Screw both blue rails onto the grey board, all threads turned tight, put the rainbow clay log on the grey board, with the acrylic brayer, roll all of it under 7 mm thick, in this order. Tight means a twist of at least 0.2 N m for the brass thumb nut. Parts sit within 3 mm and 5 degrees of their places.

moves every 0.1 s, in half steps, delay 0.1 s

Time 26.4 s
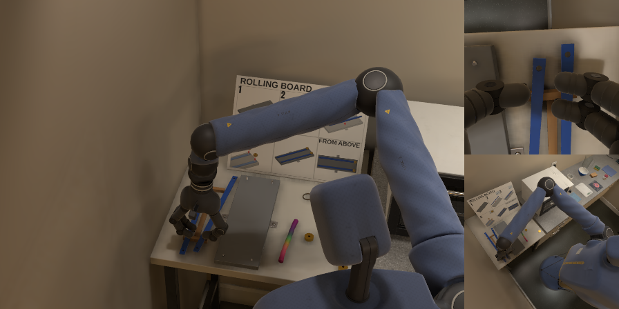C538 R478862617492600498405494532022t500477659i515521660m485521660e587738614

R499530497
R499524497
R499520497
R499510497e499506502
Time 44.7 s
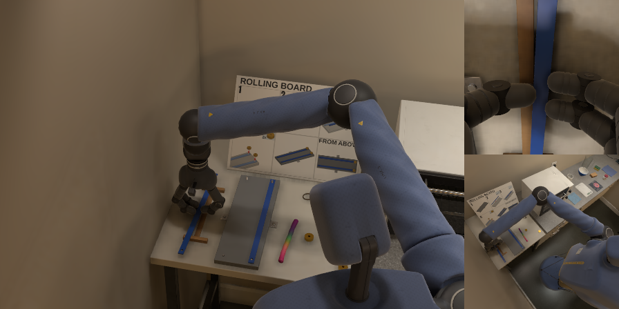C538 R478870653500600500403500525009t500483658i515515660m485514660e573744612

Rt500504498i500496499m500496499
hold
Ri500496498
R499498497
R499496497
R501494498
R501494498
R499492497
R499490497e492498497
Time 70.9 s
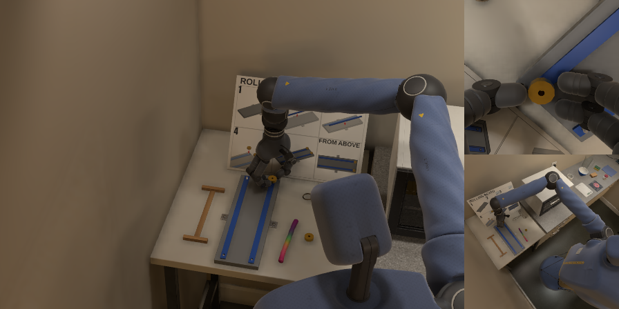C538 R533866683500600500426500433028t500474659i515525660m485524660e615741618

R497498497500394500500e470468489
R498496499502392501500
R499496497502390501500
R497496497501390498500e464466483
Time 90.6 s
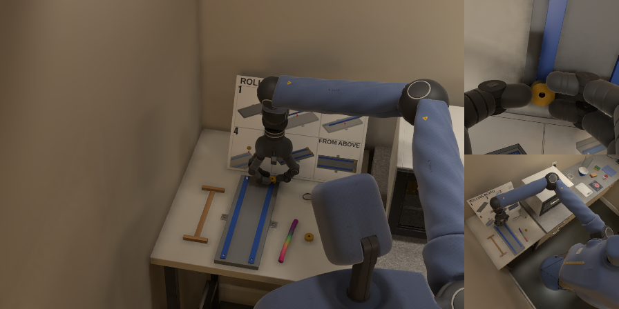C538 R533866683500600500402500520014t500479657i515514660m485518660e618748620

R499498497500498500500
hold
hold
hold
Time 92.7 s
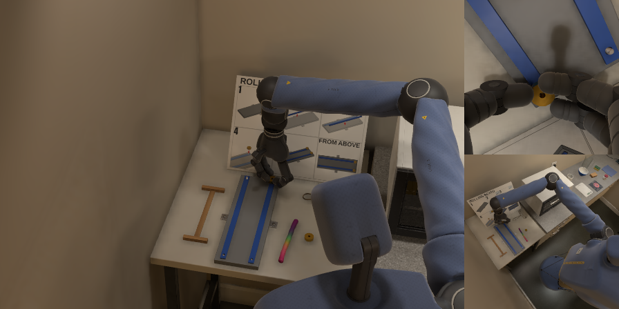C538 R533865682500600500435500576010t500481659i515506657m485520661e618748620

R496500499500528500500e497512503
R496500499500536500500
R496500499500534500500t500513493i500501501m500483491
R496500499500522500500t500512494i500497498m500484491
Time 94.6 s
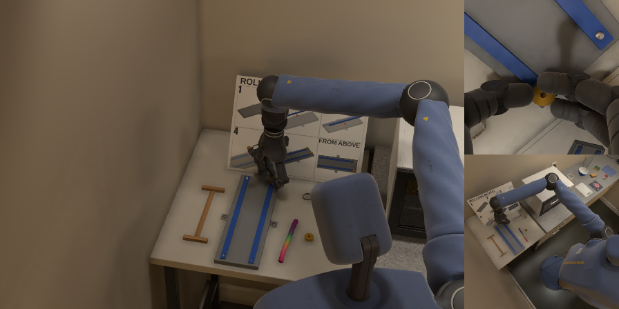C538 R533865682500600500455500590010t500480658i515505657m485520661e619750621

Rt500496500i500505500m500505500
Rt500492500i500516501m500508499
Ri500517502
Rt500496500i500514502m500502499
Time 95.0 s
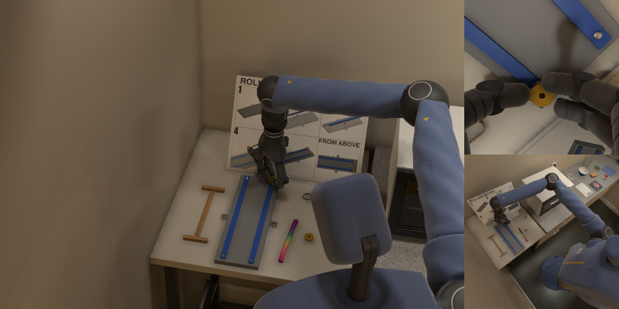C538 R532866683500600500456500590025t500474658i515516658m485527660e619750621

Ri500507502m500499500
Ri500503501
hold
hold
hold
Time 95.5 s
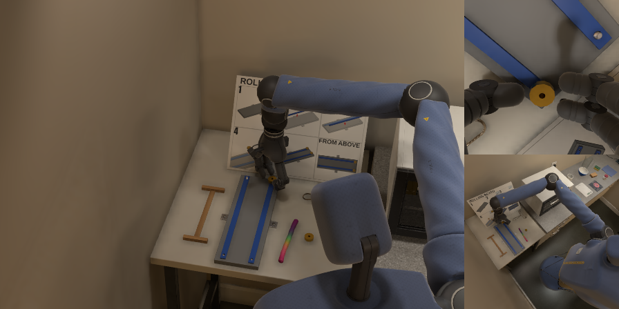C538 R532865683499600500456500590032t500472658i515526660m485527660e619750621

Re485494499
R499496497e482486498
R497494497e482482496
R497482497500494500500e487480495
R499466497500486500500
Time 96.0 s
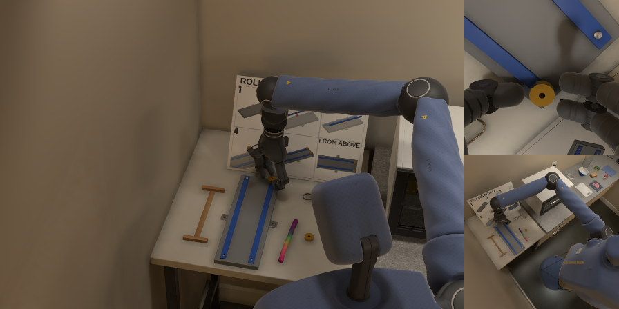C538 R532865682500600500455500590032t500472658i515526660m485527660e617746620

R505456487500470500500
R510456472500452500500
R519468454501436498500
R527486438501424498500
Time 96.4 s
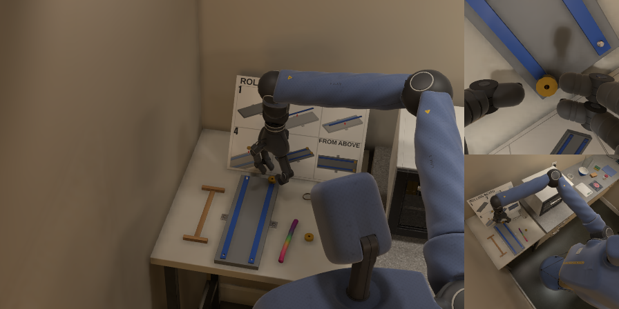C538 R534858680500600500438500578032t500472658i515526660m485527660e620740618

R531500428500416500500
R531502426498414499500
R531504426498414499500
R529502426498416499500e537468481
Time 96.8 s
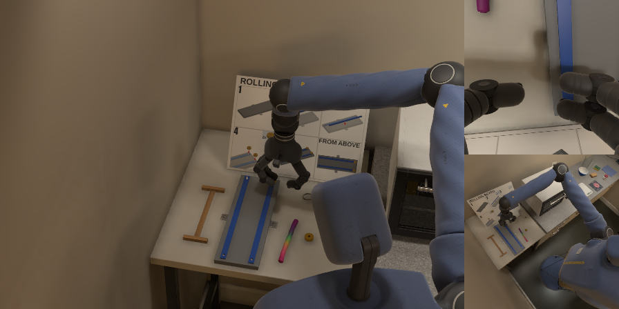C538 R541857664500600501403500523032t500472658i515526660m485527660e632730613

R531504428498416499500e533466480
R528504429499414497500e528468481
R529506432499414497500e528474482
R527506431498414499500e526474482
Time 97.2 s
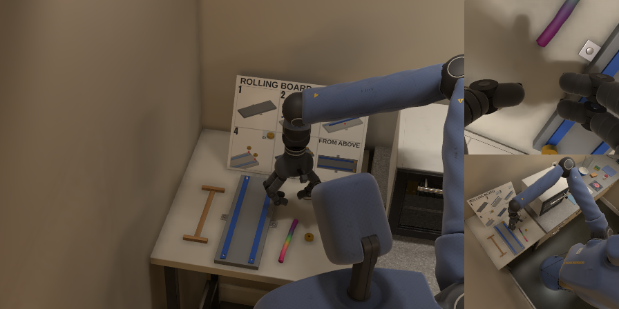C538 R547858651500600501405500469032t500472658i515526660m485527660e637724610

R529508432498414499500e524474481
R528506434498414499500e527482484
R528508436498420499500e531496490
R524506441500426500500
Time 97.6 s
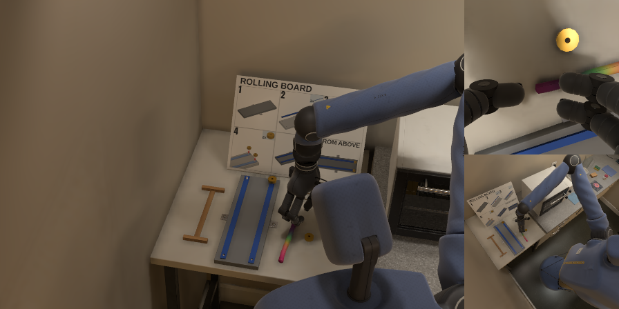C538 R554860636500600500448500414032t500472658i515526660m485527660e644718605

R518506451500440500500e525504496
R512502466500456500500e528522504
R508500479498474499500e524530509
Re512520507
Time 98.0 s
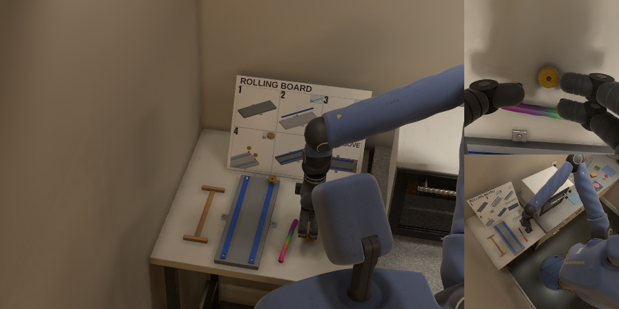C538 R558862627499600501486501401032t500472658i515526660m485527660e650720604

hold
hold
R497498497
hold
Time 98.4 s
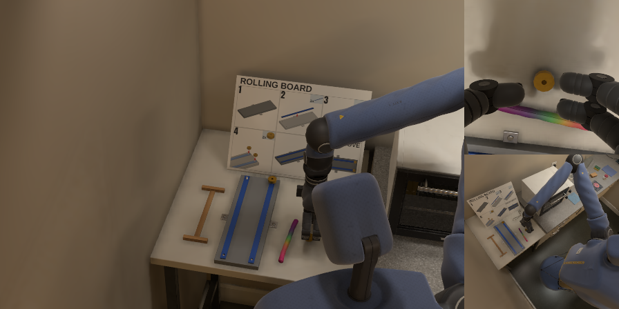C538 R558862626500600500487500401032t500472658i515526660m485527660e650720605

hold
R503498499
hold
hold
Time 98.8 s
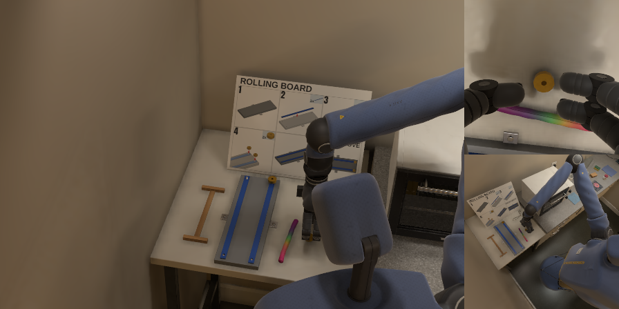C538 R559862626500600500487500401032t500472658i515526660m485527660e651721605

hold
R493514495
R489530494501500498500t500501500
R489536496t500503500i500499500m500498500
R492532497t500502500
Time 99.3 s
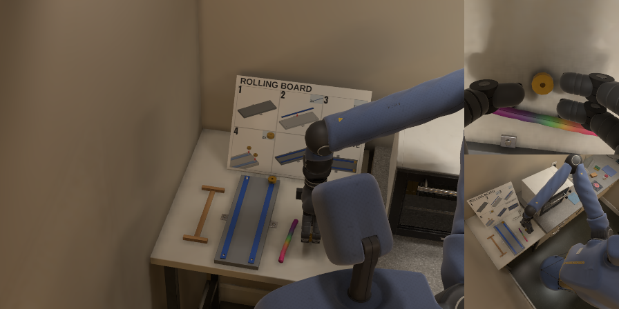C538 R557866626500600500487500401032t500472658i515526660m485527660e648724607

R497526497502500501500
R499522496t500499500i500501500
R499512497t500501500i500499500m500498500
Rt500503499i500497500m500497499
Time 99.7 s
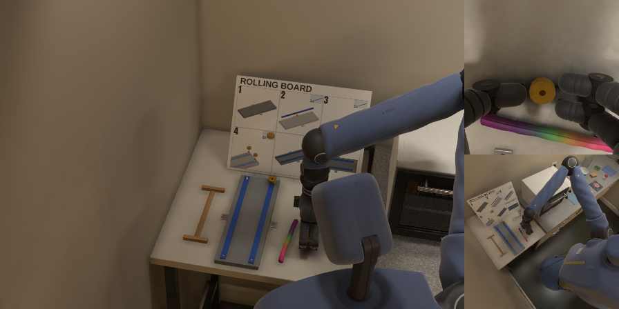C538 R557872626500600500487500401029t500473658i515525660m485525660e647727609

Rt500501500i500499500m500499500
Rt500503500i500497500m500496500
Rt500503501i500496501m500495501
Rt500504500m500495500
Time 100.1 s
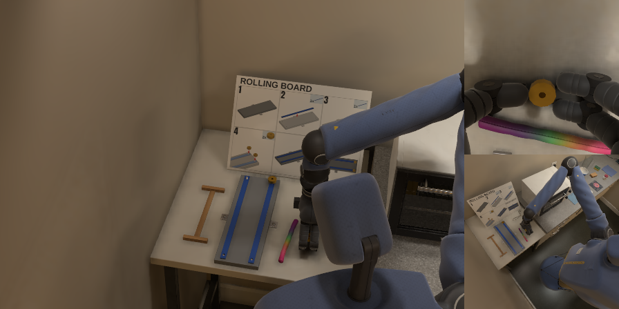C538 R557872626500600501487501401022t500477658i515522660m485521660e647727609

Rt500504500i500495500m500495500
Ri500495500m500495500
Rt500499500i500499500m500499500
Rt500500499i500499499m500499499
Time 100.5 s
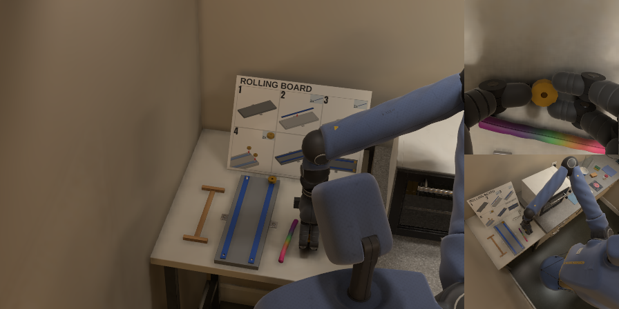C538 R557872626500600501487501401016t500479659i515519661m485517661e647727609

Rt500503498i500497498m500498498
Rt500505497i500496497m500497497
Ri500496498m500497498
Rt500505498i500495498m500496499
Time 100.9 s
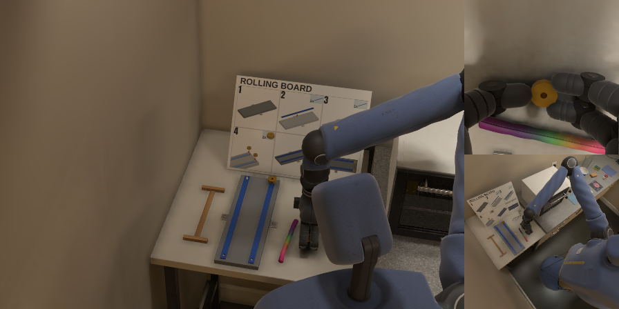C538 R557872626500600500487501401015t500479658i515518660m485516659e647727609

hold
hold
R499472497
R496446499500496500500e507466481
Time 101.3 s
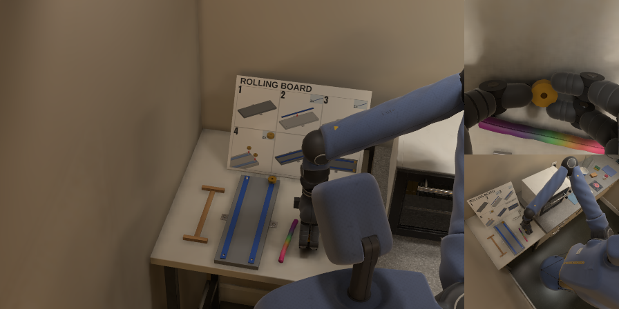C538 R557871626500600500487501401014t500480658i515518660m485516660e648727608

R492428505500484500500e501452475
R484428513500468500500
R474450531499442497500
R466480545499420497500e453480500
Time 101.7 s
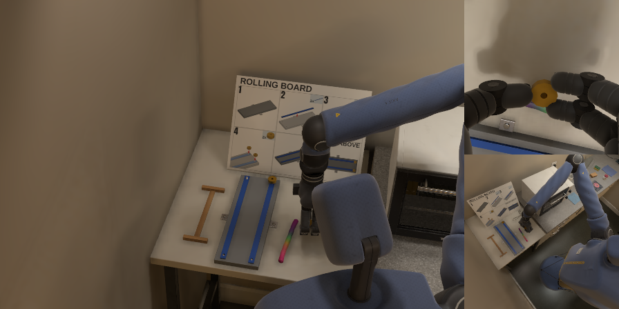C538 R555858628500600501504501400014t500480658i515518660m485516660e648718604

R459498555498410499500e440488506
R456498561500410500500e438488507
R455496565502410501500e431490507
R454498566502408501500e426492505
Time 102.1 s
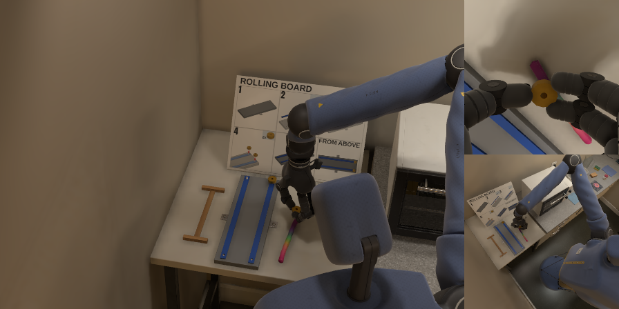C538 R547858641501600499563499423014t500480658i515518660m485516660e636714604

R452498568502408501500
R450496567502408501500
R450496567502410501500
R451498569502408501500e411498499
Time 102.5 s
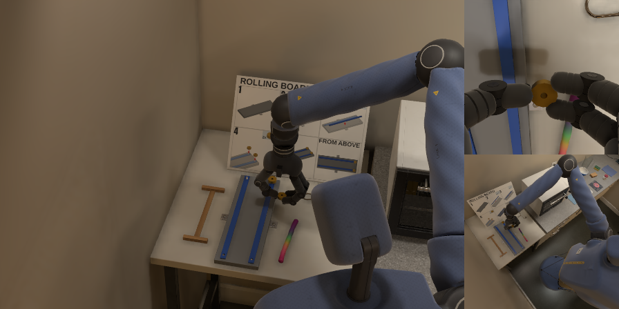C538 R536858657501600499599499486014t500480658i515518660m485516660e615712605

R449498569502408501500e406500495
R450496567502410501500
R452498568502410501500
R452498568502410501500
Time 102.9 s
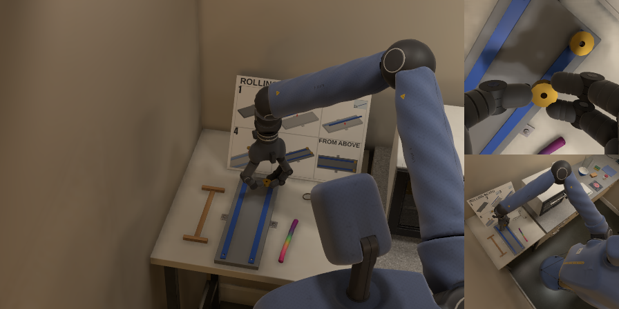C538 R525858672501600499586500551014t500480658i515518660m485516660e595712603

R453498564502414501500e436540511
R458498557502422501500e458552521
R472506541502444501500e475550523
R483512524502466501500e485542518
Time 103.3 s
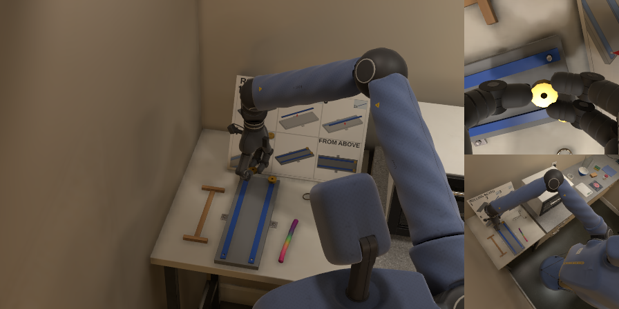C538 R518858683500600499551501586014t500480658i515518660m485516660e586718605

R491508507502484501500e493530512
Re495516507
R499496497
hold
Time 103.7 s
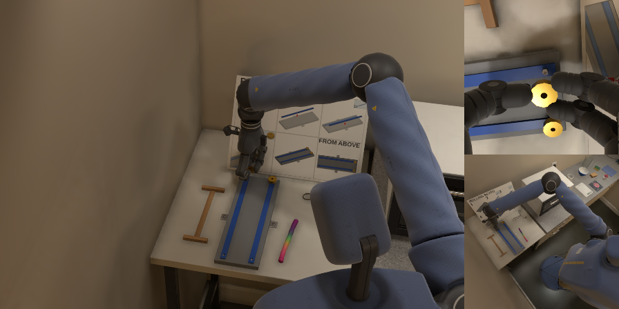C538 R516860686500600500541500591014t500480658i515518660m485516660e584722606

R498500499
R490508503
R485516505
R488518504
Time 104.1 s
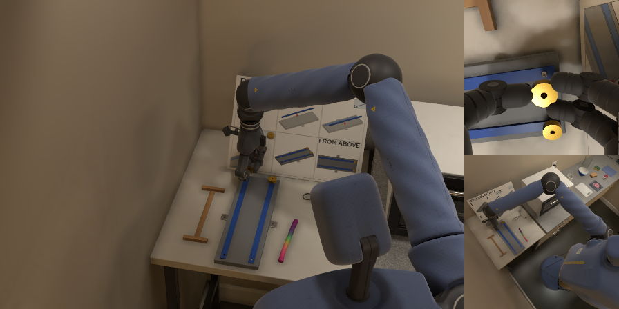C538 R515861686500600500541500591014t500480658i515518660m485516660e584723607

R493514502
R496508499
R499504497
R499504497
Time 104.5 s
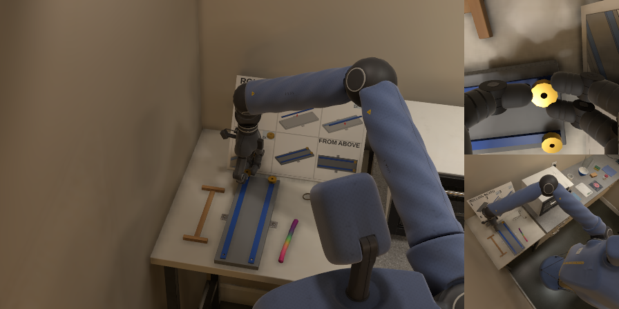C538 R514865687500600500541500591014t500480658i515518660m485516660e582726608

hold
R499502497
R499502497t500504499i500496499m500496498
R499502497
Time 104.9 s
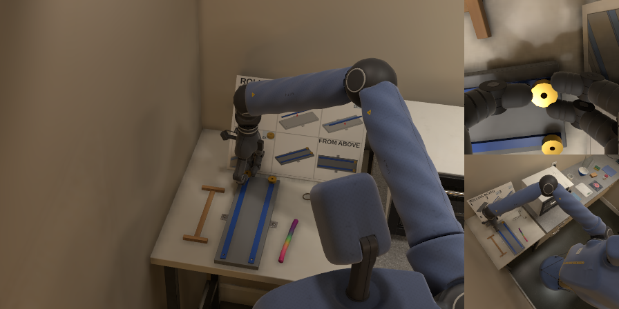C538 R514866687500600500541500591015t500480658i515518660m485516660e582727608

R498500499
R499500497
R499502497
hold
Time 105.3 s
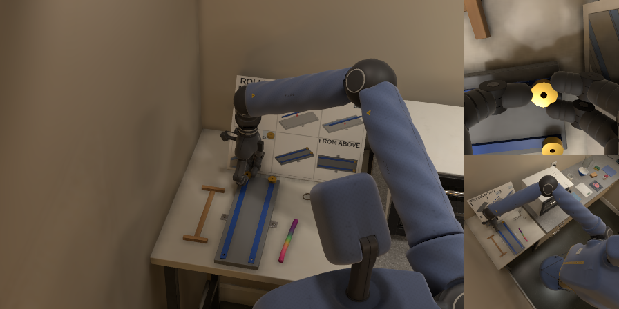C538 R514867687500600500541500591014t500480658i515518660m485515660e582727608

hold
R498498499502546501500t500506498i500495498m500496498
R498498499502592501500t500506497m500495497e530550530
R498498499500612500500t500507497i500494497m500494497
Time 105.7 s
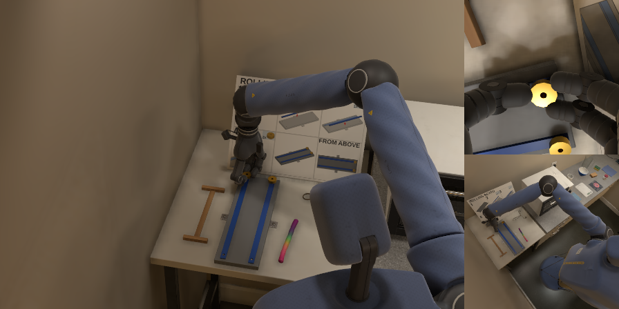C538 R514867687500600501567499574014t500480658i515517660m485515659e586731611

R498498499500616500500
R498498499500616500500
R498498499500616500500
R500498500500614500500
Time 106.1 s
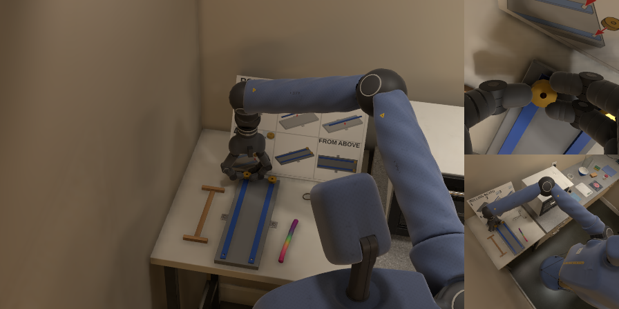C538 R514867687500600501600500499013t500480658i515517660m485515659e592740616

R500498500500614500500
R500498500500612500500
R502498501500610500500
R502498501499610502500
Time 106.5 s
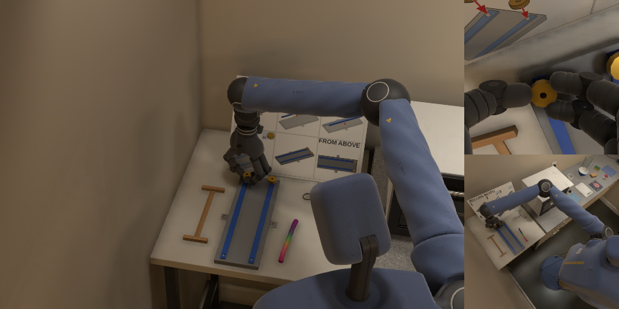C538 R513867688500600501568500427013t500480658i515517660m485515659e596750619

R502498501499610502500
R503498499500606500500e501540509
R504498499500604500500
R504498499500604500500
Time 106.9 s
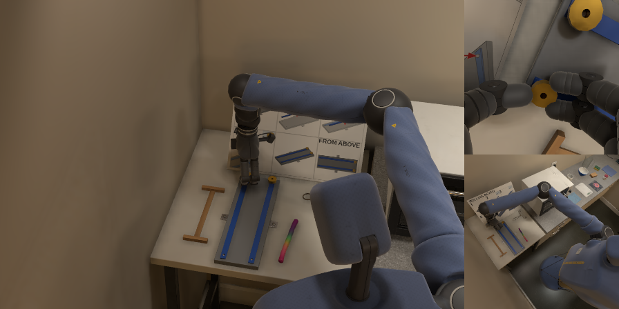C538 R514867688500600501506501400013t500480658i515517660m485515659e598756621

R505498498500604500500
R503498497500604500500
R503498497499604502500e498532506
R503498497499604502500
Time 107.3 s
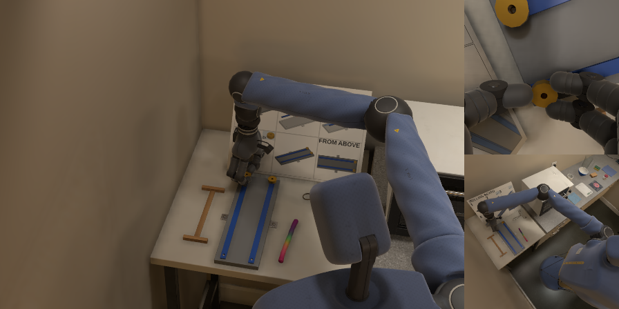C538 R514867688500600501429501430013t500481658i515517660m485515660e600764623

R504498495500602500500
R504498495500600500500e497522503
R501498496500598500500e496512501
R501498496500598500500e494508500
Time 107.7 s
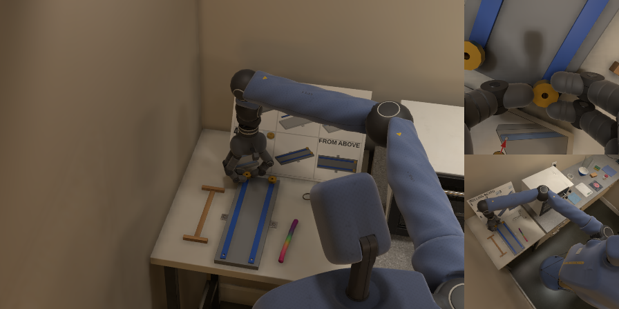C538 R514867688500600500400500496013t500481658i515518660m485516660e601767623

R501498496502600501500e496506501
R501498496502600501500e496504501
R501498496500600500500e496504499
R501498496499600502500e496506501
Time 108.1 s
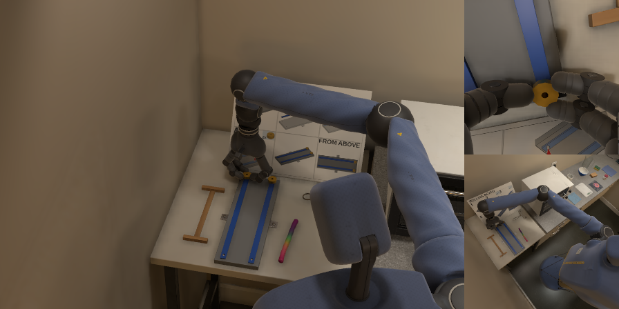C538 R515867687500600501423500563013t500481658i515518660m485516660e601768623

R499498496500600500500t500504498i500494498m500495498e492504499
R499498497502598501500t500502499i500498499m500498499e494504500
R499498497502596501500t500499500i500501500m500501500e494504500
R501498498500542500500t500498500i500502500m500503500e491486497
